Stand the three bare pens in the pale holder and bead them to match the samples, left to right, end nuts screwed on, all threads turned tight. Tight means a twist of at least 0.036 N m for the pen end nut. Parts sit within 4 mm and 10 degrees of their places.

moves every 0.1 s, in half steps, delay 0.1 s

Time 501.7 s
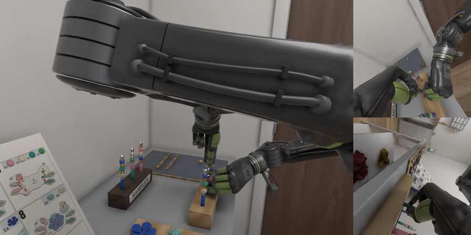C513 R525584395411537528470500404000t516536624i516555625m507545563r490543556l478542551e641537383 L524562395499600500478500402000t517461624i523449624m506442625r490457556l478458551e481496308

L502500499500566497500t496487495e497544510
L502500499499570498500
Rt502523491m500501500 L502500499499574498500
L503498498499574498500
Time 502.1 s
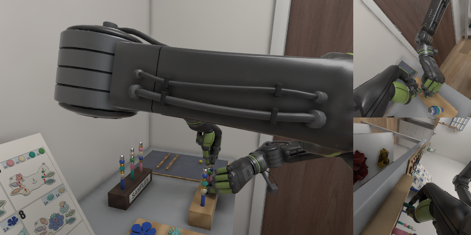C513 R525584396411537528470500404000t516536624i516555625m507545563r490543556l478542551e641537383 L524562395500600500434500425000t517461624i524448625m506443625r490457556l478458551e481502310

L503498498500574500500
L503498500500576500500
L503498500500576500500t495487495e529506568
L503498498500564500500
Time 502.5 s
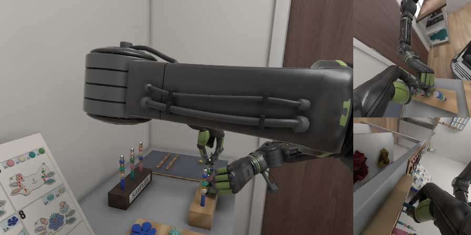C513 R526584396411537528470500404000t516536624i516555625m507545563r490543556l478542551e641537383 L524562395500600500406500465000t516461624i524449625m506443625r490457556l478458551e484506320

L503498498500544500500
L502498499498530501500
L500498497498524501500
R503496498 L503498498500500500500
